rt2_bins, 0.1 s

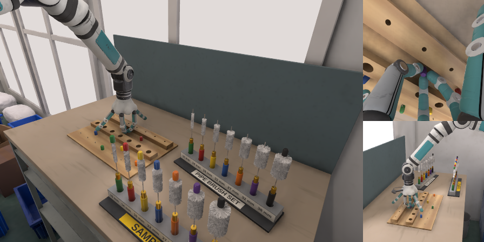R 575 358 28, -5 0 -100, -2 -100 0, 12, tips 0 -14 146, 111 -36 131, 8 11 147, -8 11 147, -110 -36 131. Base. Camera 288 -454 517, 52 71 -47, 81 -58 2

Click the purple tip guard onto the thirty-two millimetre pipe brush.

0 128 128 128 128 128 128 255 128 128 128 128 128 128 128 128 128 128 128 128 128 128 128 128 128 128
